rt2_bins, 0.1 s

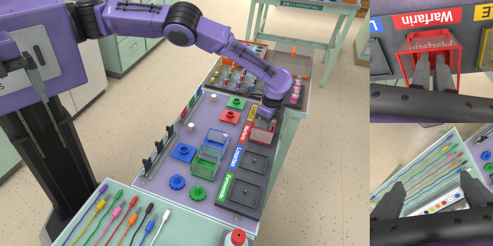R 355 -48 410, 0 0 -100, 0 100 0, 94. L 516 605 61, 0 0 -100, -16 99 0, 12. Base. Camera 840 -46 704, -56 48 -68, 65 76 0

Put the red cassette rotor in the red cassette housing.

0 128 128 128 128 128 128 0 128 128 128 128 128 128 181 128 128 128
